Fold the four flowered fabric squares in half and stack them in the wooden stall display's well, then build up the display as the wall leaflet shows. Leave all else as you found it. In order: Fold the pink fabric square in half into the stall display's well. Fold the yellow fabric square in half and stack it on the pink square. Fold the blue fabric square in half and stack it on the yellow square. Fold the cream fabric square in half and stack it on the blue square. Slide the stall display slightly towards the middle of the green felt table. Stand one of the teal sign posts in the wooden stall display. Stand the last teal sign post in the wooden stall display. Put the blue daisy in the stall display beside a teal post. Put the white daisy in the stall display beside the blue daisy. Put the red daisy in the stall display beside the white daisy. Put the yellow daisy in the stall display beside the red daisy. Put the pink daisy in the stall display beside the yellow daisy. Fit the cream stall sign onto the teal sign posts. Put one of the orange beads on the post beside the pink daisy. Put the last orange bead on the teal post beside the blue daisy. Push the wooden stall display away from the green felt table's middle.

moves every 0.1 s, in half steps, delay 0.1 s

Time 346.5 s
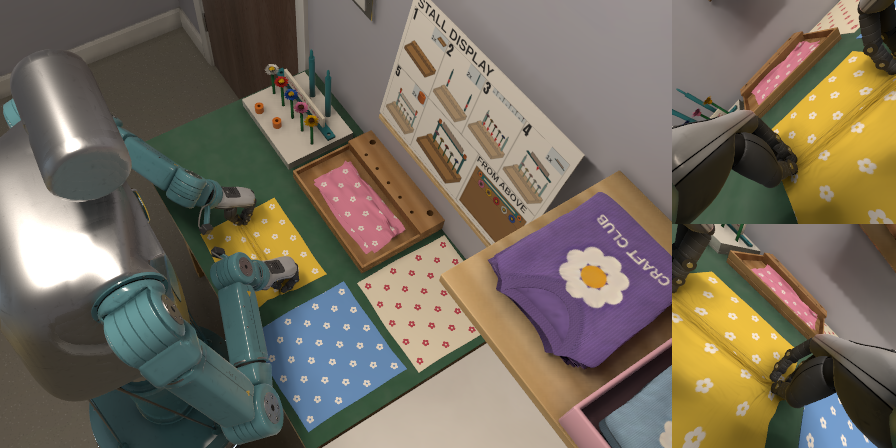C559 R473845414500600500587500550000t517542623i527552623m504547625e465801329 L449845457501600499413500451000t515463623i521453624m504455625e369798490

Ri495484492
Ri500482491
hold
hold
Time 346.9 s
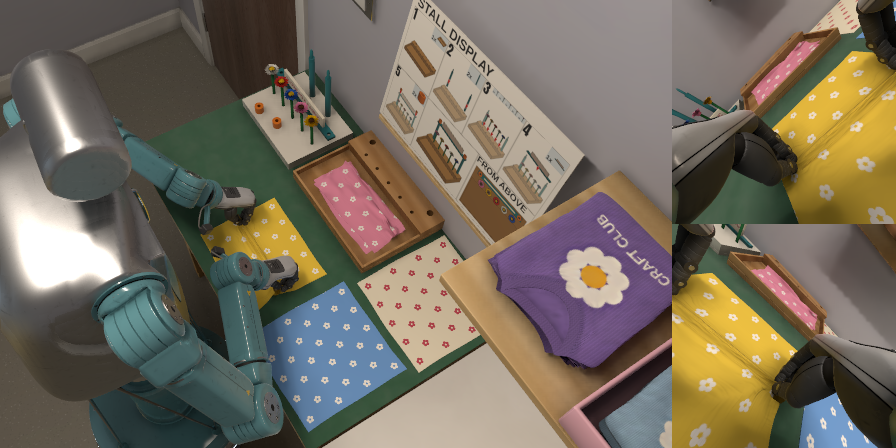C559 R473845414500600500587500550000t516541623i519554624m504547625e465801329 L449845457501600499413500451000t515463624i521453625m504455625e369798490

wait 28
R502504498 L496506503
R502500498 L494502501
R502494498 L496498501
R500486500 L496492503502500502500
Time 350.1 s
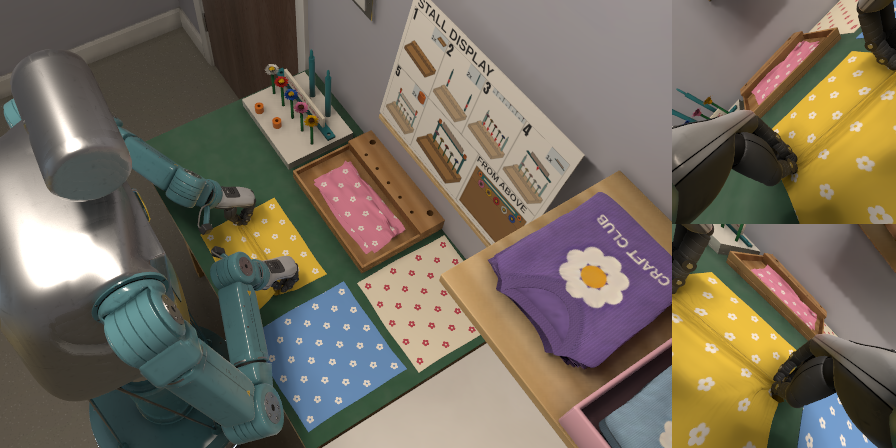C559 R473845414500600500587500550000t517541623i521554624m504547625e465801329 L449844457500600499413500451000t515463624i521453625m504455625e369798490

R502478500 L498484502
R502474500 L498478502
R502474500500502498500 L498476500
R502474500 L498476502
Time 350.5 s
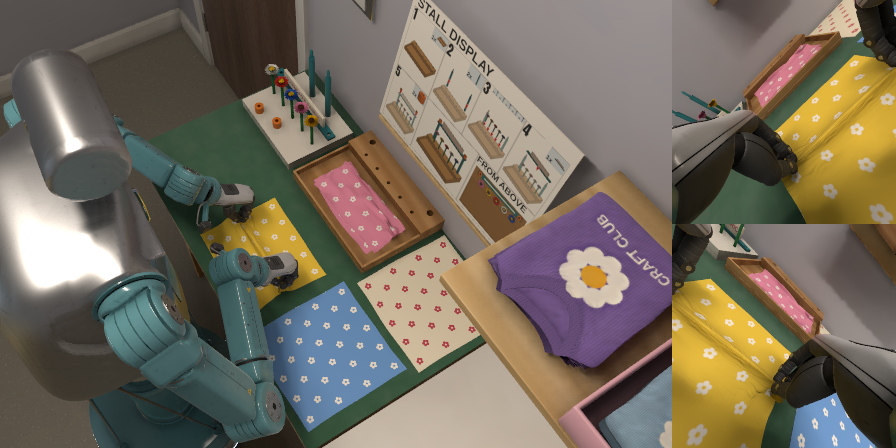C559 R473840414500600500587500550000t517541623i521554624m504547625e466801330 L449840457500600500413500451000t515462624i521453625m504455625e369798490

R502474500 L500474502
R502474500500500500500 L500474502
R502474500 L500474502
R502476500 L500476502
